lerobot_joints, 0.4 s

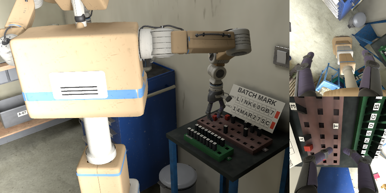R joints 71 76 -104 98 -59 -8 -20, 273 -502 87, 0 1 -100, -64 77 1, 26, tips 0 -22 146, 0 21 146. L joints 126 3 -110 84 -76 37 -102, 398 99 388, 0 0 -100, 0 -100 0, 126, tips 0 75 146, 0 -74 147. Torso joints 704. Base. Camera -1058 -343 859, 89 11 -44, 9 -99 -8
{"right_j1.pos": 71.3, "right_j2.pos": 75.9, "right_j3.pos": -103.8, "right_j4.pos": 97.5, "right_j5.pos": -58.8, "right_j6.pos": -8.1, "right_j7.pos": -19.9, "right_grip.pos": 21, "right_thumb_x.pos": 0.0, "right_thumb_y.pos": -21.9, "right_thumb_z.pos": 145.7, "right_index_x.pos": 0.0, "right_index_y.pos": 21.2, "right_index_z.pos": 146.3, "left_j1.pos": 125.9, "left_j2.pos": 3.4, "left_j3.pos": -110.5, "left_j4.pos": 83.9, "left_j5.pos": -76.3, "left_j6.pos": 37.3, "left_j7.pos": -101.6, "left_grip.pos": 100, "left_thumb_x.pos": 0.0, "left_thumb_y.pos": 74.6, "left_thumb_z.pos": 146.0, "left_index_x.pos": 0.0, "left_index_y.pos": -74.1, "left_index_z.pos": 146.5, "t1.pos": 704.1, "forward.pos": 0.0, "left.pos": 0.0, "turn_left.pos": 0.0}

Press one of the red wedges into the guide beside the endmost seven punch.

{"right_j1.pos": 75.0, "right_j2.pos": 63.1, "right_j3.pos": -105.5, "right_j4.pos": 77.5, "right_j5.pos": -60.2, "right_j6.pos": -0.7, "right_j7.pos": -24.5, "right_grip.pos": 21, "right_thumb_x.pos": 0.0, "right_thumb_y.pos": -22.7, "right_thumb_z.pos": 145.8, "right_index_x.pos": 0.0, "right_index_y.pos": 21.1, "right_index_z.pos": 146.3, "left_j1.pos": 125.9, "left_j2.pos": 3.5, "left_j3.pos": -110.3, "left_j4.pos": 84.1, "left_j5.pos": -76.4, "left_j6.pos": 37.3, "left_j7.pos": -101.4, "left_grip.pos": 100, "left_thumb_x.pos": 0.0, "left_thumb_y.pos": 74.6, "left_thumb_z.pos": 146.0, "left_index_x.pos": 0.0, "left_index_y.pos": -74.1, "left_index_z.pos": 146.5, "t1.pos": 704.1, "forward.pos": 0.0, "left.pos": -0.1, "turn_left.pos": 0.0}
